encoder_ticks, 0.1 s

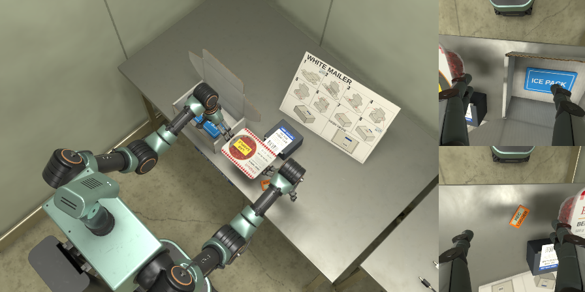R joints 38 -4 68 7 -104 -86, 612 -168 947, 3 17 -99, 1 99 17, 126, tips 0 -75 145, 12 74 147, -12 73 147. L joints 37 -4 69 6 -103 -85, 612 163 946, 4 -17 -99, -1 99 -17, 126, tips 0 75 145, 12 -74 146, -12 -74 147. Torso joints 808. Base. Camera 89 -475 2672, 25 31 -92, 72 -70 -4
2475,2005,2827,2125,869,1074,126,0,-75,145,12,74,147,-12,73,147,2472,1997,2829,2118,874,1077,126,0,75,145,12,-74,146,-12,-74,147,808,0,0,2048

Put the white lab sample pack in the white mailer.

2475,2001,2831,2126,867,1075,126,0,-75,145,12,81,143,-12,83,142,2471,1992,2834,2116,872,1077,126,0,76,145,12,-79,144,-12,-84,142,808,0,8,2048
